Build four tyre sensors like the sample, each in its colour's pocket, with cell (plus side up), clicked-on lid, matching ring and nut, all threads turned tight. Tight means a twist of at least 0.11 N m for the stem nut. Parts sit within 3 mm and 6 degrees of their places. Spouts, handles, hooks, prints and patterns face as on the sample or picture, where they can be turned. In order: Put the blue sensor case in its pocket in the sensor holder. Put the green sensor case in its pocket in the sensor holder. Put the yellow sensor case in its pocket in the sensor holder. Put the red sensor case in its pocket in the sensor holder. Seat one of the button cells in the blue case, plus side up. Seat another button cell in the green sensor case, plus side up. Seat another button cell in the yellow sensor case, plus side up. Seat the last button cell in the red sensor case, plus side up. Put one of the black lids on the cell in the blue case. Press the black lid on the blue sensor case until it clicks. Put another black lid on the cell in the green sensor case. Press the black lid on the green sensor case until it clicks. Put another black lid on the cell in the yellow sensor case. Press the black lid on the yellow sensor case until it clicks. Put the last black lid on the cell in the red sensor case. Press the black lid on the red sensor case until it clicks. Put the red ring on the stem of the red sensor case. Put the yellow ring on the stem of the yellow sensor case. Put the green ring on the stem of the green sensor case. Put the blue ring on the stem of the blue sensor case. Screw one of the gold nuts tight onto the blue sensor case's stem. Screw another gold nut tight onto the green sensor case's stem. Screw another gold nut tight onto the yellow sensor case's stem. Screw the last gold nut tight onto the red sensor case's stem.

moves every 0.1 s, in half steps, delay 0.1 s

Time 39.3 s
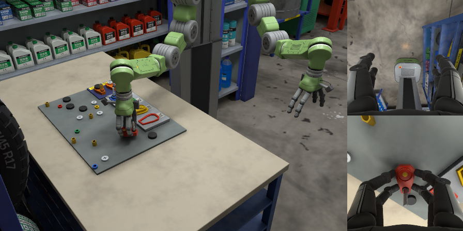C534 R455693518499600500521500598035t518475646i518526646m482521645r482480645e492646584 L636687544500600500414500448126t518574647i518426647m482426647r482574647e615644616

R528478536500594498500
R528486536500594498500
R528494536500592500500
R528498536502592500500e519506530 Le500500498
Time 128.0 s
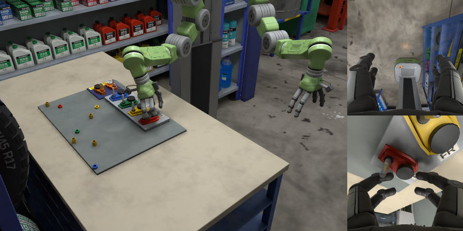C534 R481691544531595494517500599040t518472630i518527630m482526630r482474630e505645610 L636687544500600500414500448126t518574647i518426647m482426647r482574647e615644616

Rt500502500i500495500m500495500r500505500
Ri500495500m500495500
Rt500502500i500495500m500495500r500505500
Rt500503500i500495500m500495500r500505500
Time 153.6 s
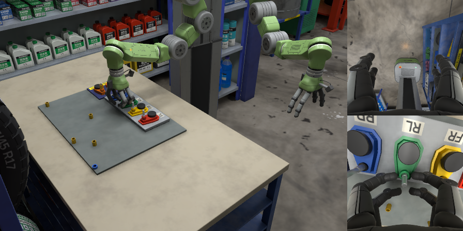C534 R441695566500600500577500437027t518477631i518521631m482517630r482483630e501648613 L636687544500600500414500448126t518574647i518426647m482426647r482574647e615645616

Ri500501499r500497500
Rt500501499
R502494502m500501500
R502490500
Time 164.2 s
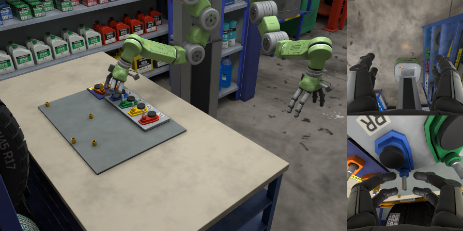C534 R427691584451586488525500403032t518476631i518524631m482523631r482477631e522661627 L636687544500600500414500448126t518574647i518426647m482426647r482574647e615645616

R500456502
R500460500e489484494 Le500502500
R493470493
R489482484
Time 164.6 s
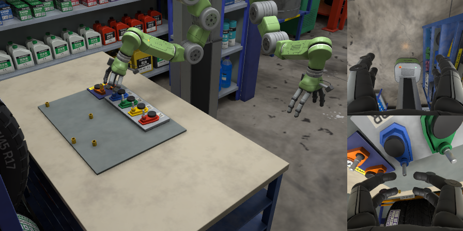C534 R426683584451586487525500403032t518476631i518524630m482523631r482477631e520659626 L636687544500600500414500448126t518574647i518426647m482426647r482574647e615645616

R484496479
R486512479
R492518486
R499516496
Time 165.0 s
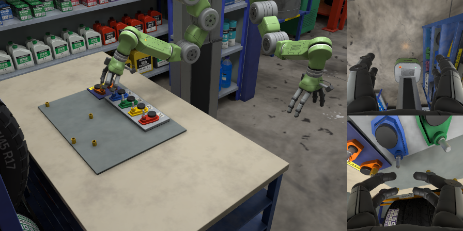C534 R424682580451586488525500403032t518476631i518524630m482523631r482477631e515658624 L636687544500600500414500448126t518574647i518426647m482426647r482574647e615645616

R502508502
R501504504
hold
hold
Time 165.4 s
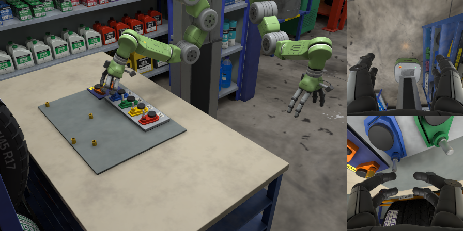C534 R423684579451586488525500403032t518476631i518524630m482523631r482477631e515659624 L636687544500600500414500448126t518574647i518426647m482426647r482574647e615645616

R500498502
Rt500494506i500506506m500506506r500494506
Rt500482513i500521515m500522515r500479515
Rt500465516i500538516m500539516r500461516
Rt500459509i500542509m500542509r500458509
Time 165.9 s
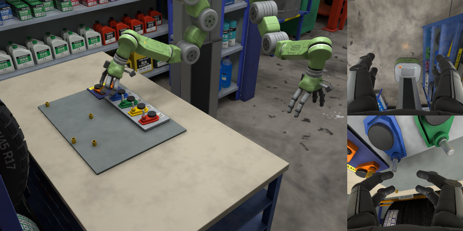C534 R423685579451586488525500403057t518464641i518537641m482537642r482463642e515659624 L636687544500600500414500448126t518574647i518426647m482426647r482574647e615645616

Rt500472503i500529502
Rt500484499i500515499m500514499r500486499
Rr500495499
Ri500501500
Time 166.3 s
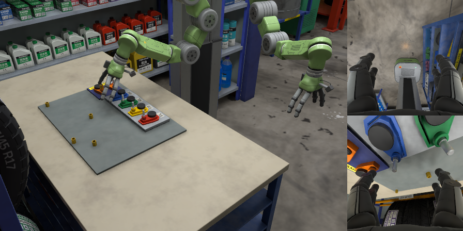C534 R423685579451586488525500403126t518427647i518574647m482574647r482426647e515659624 L636687544500600500414500448126t518574647i518426647m482426647r482574647e615645616

R500498502500498498500t500505500i500497500m500497500r500503500
R498498498501492496500t500511500i500491500m500491500r500508500
R494498491501480494500t500512500i500488500m500489500r500512500
R487500481504462491500t500509499i500489499m500489499r500511499
R483500470506444487500t500506499i500489499m500490499r500511499
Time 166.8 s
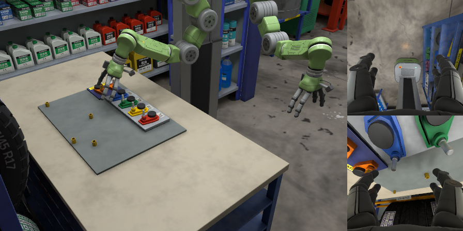C534 R423685578454588485531500405113t518437647i518566647m482566647r482434647e514658623 L636687544500600500414500448126t518574647i518426647m482426647r482574647e615645616

R479500460509428483500t500505500i500489500m500489500r500511500
R477500451513418482500t500505500i500487500m500488500r500512500
R477500447517414483500t500505500i500487500m500488500r500513500
R479500447521414488500t500507500i500488500m500488500r500512500
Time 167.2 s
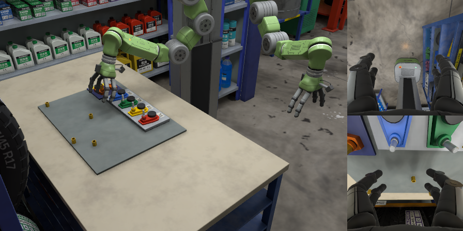C534 R419685570474593474572500430092t518444647i518552647m482552647r482448647e500654617 L636687544500600500414500448126t518574647i518426647m482426647r482574647e615645616

R481502448522414492500t500508500i500488500m500488500r500512500
R485508450521414494500t500509500i500488500m500488500r500512500
R486516453523412496500t500509500i500488500m500488500r500512500
R488524455524414500500t500509500i500488500m500488500r500512500
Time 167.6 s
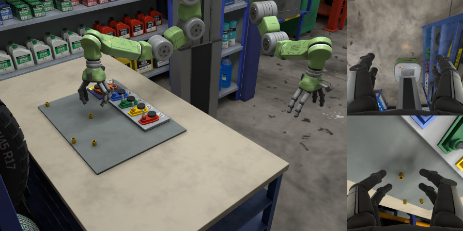C534 R416687558497598481599500484068t518453647i518537646m482538647r482463646e483645606 L635687544500600500414500448126t518574647i518426647m482426647r482574647e615645616

R491526460521422506500t500510500i500488500m500488500r500512500
R493526470517434507500t500512500i500495500m500494500r500505500
R495518481511452506500t500512500i500495500m500495500r500505500
R498510489507470505500t500512500i500497500m500496500r500503500
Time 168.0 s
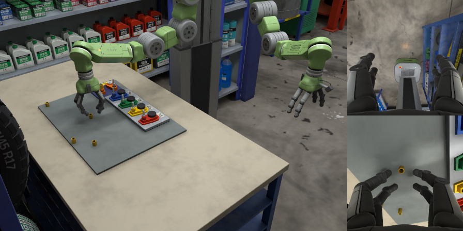C534 R413692550502600496592500539042t518466647i518524646m482525647r482475647e475638596 L635687544500600500414500448126t518574647i518426647m482426647r482574647e615645616

R500504498502486502500t500502499i500495499m500495499r500505499
Rt500504498i500490497m500489497r500511497
Rt500504500i500499500m500499500r500501500
R500498502t500504500i500498500m500498500r500502500
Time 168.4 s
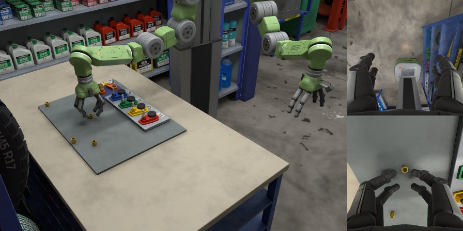C534 R413694548501600500585500552028t518475646i518519645m482519646r482481646e475637594 L636687544500600500414500448126t518574647i518426647m482426647r482574647e615646616

Rt500499501i500505502m500505502r500495502
Rt500500501i500502501m500502501r500498501
R502506502i500503501m500503501r500497501
R501512504t500502500
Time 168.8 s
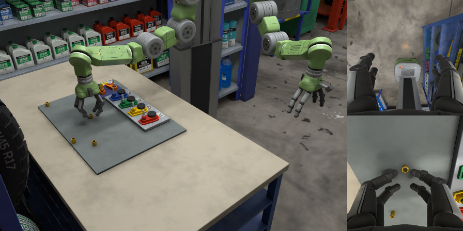C534 R413694548501600500586500552027t518477646i518520646m482520647r482480646e475637594 L636687544500600500414500448126t518574647i518426647m482426647r482574647e615645616

R501518504m500501500r500499500
R499518504500500502500t500503500i500497500m500497500r500503500
R500514502t500505500i500495500m500494500r500505500
R502508502t500505500i500495500r500505500
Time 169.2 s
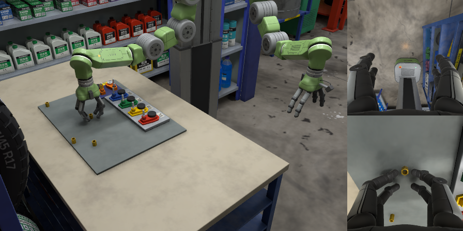C534 R413697549500600500586500552025t518479647i518520647m482520647r482479647e475639595 L636687544500600500414500448126t518574647i518426647m482426647r482574647e615646616

R502502502t500505500i500495500m500494500r500505500
R502500502t500505500i500495500m500495500r500505500
Rt500504499i500494498m500494498r500506498
Rt500508497i500487495m500488495r500512495
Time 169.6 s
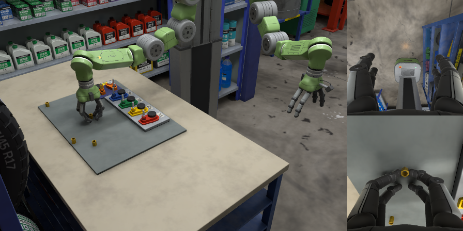C534 R413699548500600500586500552014t518485647i518515647m482514647r482486647e475640595 L636687544500600500414500448126t518574647i518426647m482426647r482574647e615646616

R501498504t500513494i500481491m500482491r500517492
R506492511500490500500t500513494i500481491r500515493
R516482523500478500500t500514494i500480491m500487494r500513494
R529466542500458500500
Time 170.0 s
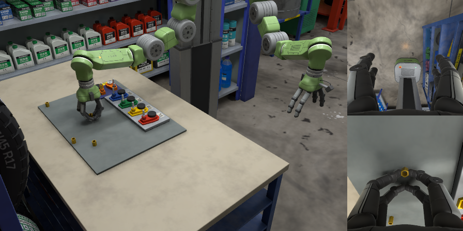C534 R413698549500600500584500554010t518487646i518513646m482505643r482494643e476640595 L636687544500600500414500448126t518574647i518426647m482426647r482574647e615646616

R543452563500438500500e545482541 Le500500498
R554438581500420500500
R561430597502408500500
R562432603502404498500e568482559
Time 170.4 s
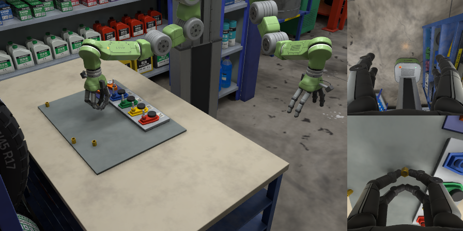C534 R421689560499600499556501583010t518487646i518513646m482505644r482494643e485637604 L636687544500600500414500448126t518574647i518426647m482426647r482574647e615646616

R559444600502404498500e564494552
R550462591502412498500e555502543
R539476576502424498500e545506533
R526496556502444498500e529516520 Le500496500
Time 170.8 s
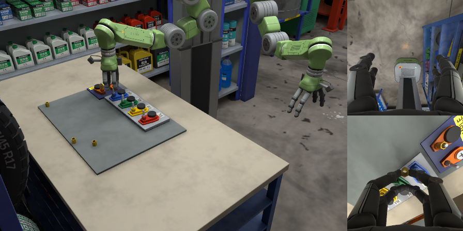C534 R434677582499600499487501599010t518487646i518513646m482505644r482494643e502636617 L636687544500600500414500448126t518574647i518426647m482426647r482574647e615646615

R516510535502464498500e518518511
R509512518
hold
R501498504500500498500
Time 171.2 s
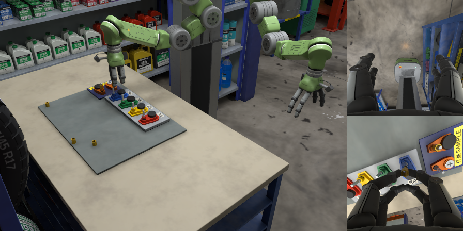C534 R437678588499600499465500594010t518487646i518513646m482505644r482494643e504639619 L636687544500600500414500448126t518574647i518426647m482426647r482574647e615646616

hold
hold
R498506502
R494512501
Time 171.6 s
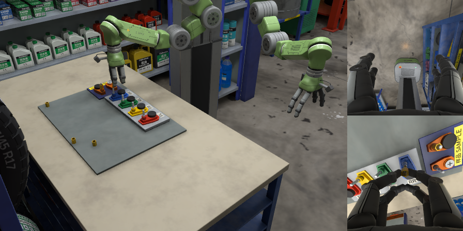C534 R437678588500600500465500594010t518487646i518513646m482505644r482494643e504638619 L636687544500600500414500448126t518574647i518426647m482426647r482574647e615646616

R492520501
R492524501
R496524501
R500520502
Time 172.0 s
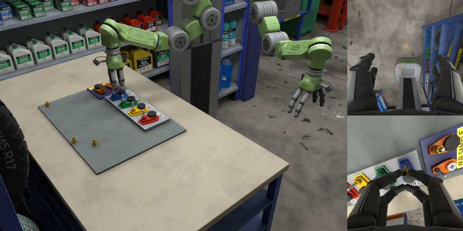C534 R436682588501600500465500594010t518487646i518513646m482505644r482494643e503640618 L636687544500600500414500448126t518574647i518426647m482426647r482574647e615646616

R502516502
R502512502
R499508504
hold
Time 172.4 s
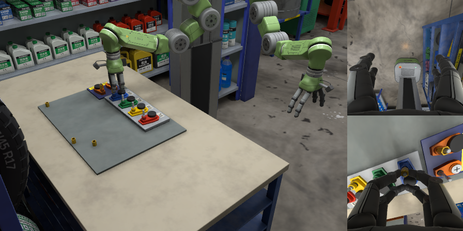C534 R436686588500600500465500594010t518487646i518513646m482505644r482494643e503643618 L636687544500600500414500448126t518574647i518426647m482426647r482574647e615646616

R502504502
hold
hold
R503504496500530500500
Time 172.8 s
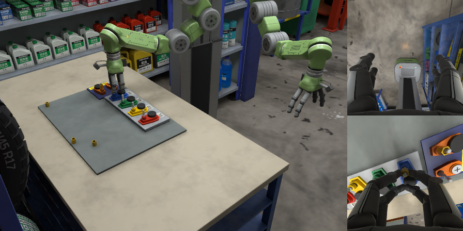C534 R436686588500600500465500594010t518487646i518513646m482505644r482494643e503643618 L636687544500600500414500448126t518574647i518426647m482426647r482574647e615646616

R504504491500562500500
R503504486500590498500
R499504484500608498500
R495504483500616498500e487508492
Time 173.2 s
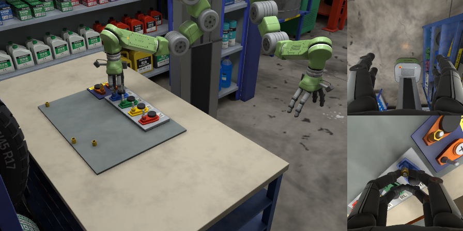C534 R436686585499600500522500598010t518487646i518513646m482505644r482494643e502646617 L636687544500600500414500448126t518574647i518426647m482426647r482574647e615646616

R493504484500616498500e487500492
R490504488498616498500e487500492
R485504491498618500500e485502491
R483504493500618500500e485500491
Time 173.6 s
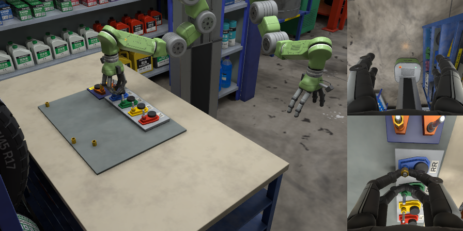C534 R434686582500600500581501559010t518487646i518513646m482505644r482494643e500646616 L636687544500600500414500448126t518574647i518426647m482426647r482574647e615645616

R482504497500618498500e483502491
R482504501498618498500e483502493
R483504505498616500500e487502495
R484504509500616500500e488502498
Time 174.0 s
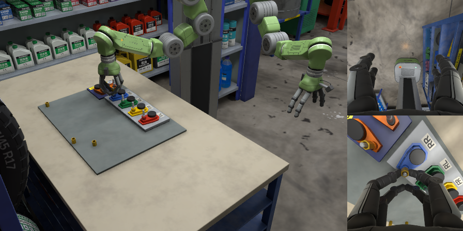C534 R430686581500600500598500480010t518487646i518513646m482505644r482494643e496646614 L636687544500600500414500448126t518574647i518426647m482426647r482574647e615646616

R485504514500616500500e490504498
R487504516498618500500e492502501
R490504519498618500500e495502503
R494504521498618500500e499502504
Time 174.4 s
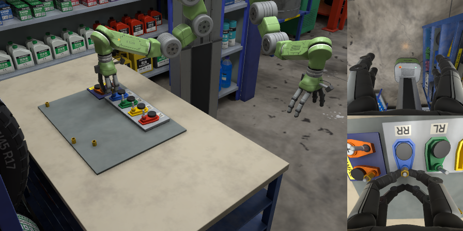C534 R427686583500600500552500415010t518487646i518513646m482505644r482494643e494646614 L636687544500600500414500448126t518574647i518426647m482426647r482574647e615646615

R498504522500618500500e503504505
R502504521500616500500e507502507
R504504521500616500500e509502508
R509504520500618500500e513504508
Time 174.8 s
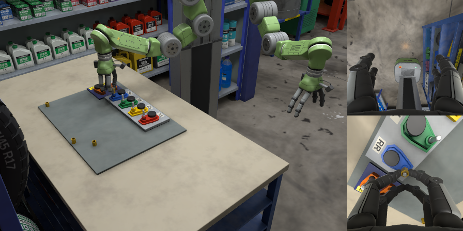C534 R427687588500600500463500407010t518487646i518513646m482505644r482494643e495646615 L636687544500600500414500448126t518574647i518426647m482426647r482574647e615646615

R513504519500618500500e515506509
R516504515500618500500i500481492e517506507
R518504511500618500500e519504508
R519504508500618500500e517508507
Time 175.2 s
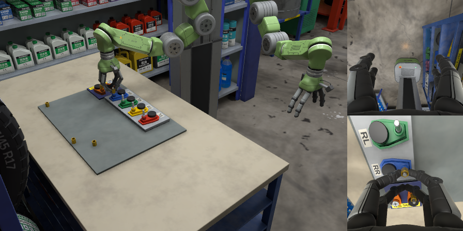C534 R429687590500600500406500465010t518487646i518513646m482505644r482494643e498647617 L636687544500600500414500448126t518574647i518426647m482426647r482574647e615646615

R519504506500614500500
R518504501500600500500
R514504499500584500500
R508504499500550498500
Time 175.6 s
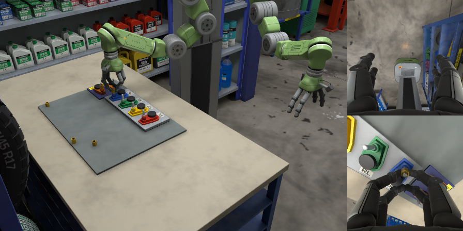C534 R432687590499600500404499528010t518487646i518513646m482505644r482494643e500649617 L636687544500600500414500448126t518574647i518426647m482426647r482574647e615646615

R504504503500520498500
R502504502
hold
Rt500510496i500486495m500491496r500509496
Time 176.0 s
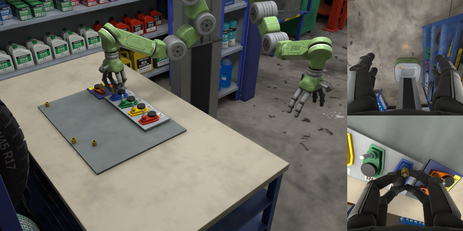C534 R433687590500600500409500542010t518487646i518513646m482505644r482494644e500650617 L636687544500600500414500448126t518574647i518426647m482426647r482574647e615646615

Rt500503499i500495499m500497499r500503499
R500502502500496500500t500499500i500501500m500501500r500499500
R497498504500476500500t500499500m500501500r500499500
R491496504500448498500t500498500i500501500m500502500r500498500
R487496504500416498500t500498500i500502500m500502500r500498500
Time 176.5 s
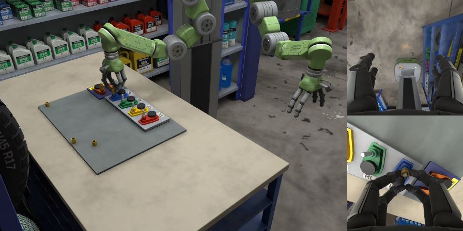C534 R432686590500600500403500526014t518485646i518515647m482507644r482492644e500649617 L636687544500600500414500448126t518574647i518426647m482426647r482574647e615646615

R484496501500392500500t500494500i500505500m500508501r500493501
R484498499500380502500t500493500i500506500m500510502r500491502e492474497
R482498497500376502500t500496500i500504500m500510502r500491502e492472497 Le500496502
R485498493500376500500m500507501r500494501e491472496 Le500500500
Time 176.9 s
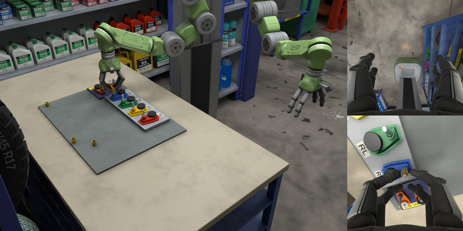C534 R429686590500600500410500457025t518479646i518520647m482515646r482485645e498646617 L636687544500600500414500448126t518574647i518426647m482426647r482574647e615646616

R488500488500376500500r500496501e491478494
R491498484500376502500
R495498485500376502500
R501498484500376500500m500501500r500499500e495496495
